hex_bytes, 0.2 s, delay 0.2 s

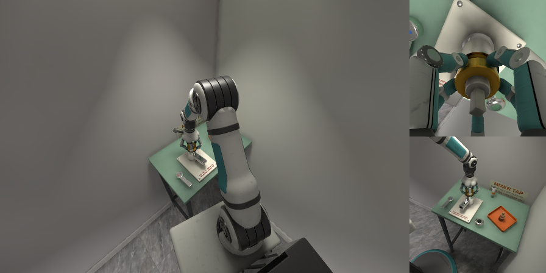R -83 742 597, 0 100 -1, 93 0 37, 53, tips 0 -34 146, 32 -11 146, 20 27 146, -20 28 146, -33 -11 146. Base. Head -26 47. Camera 887, 0 74 68, 100 0 0

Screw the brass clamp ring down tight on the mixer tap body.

800800800805802D20C20800800800800800800800800800800800800800800800800800800800800
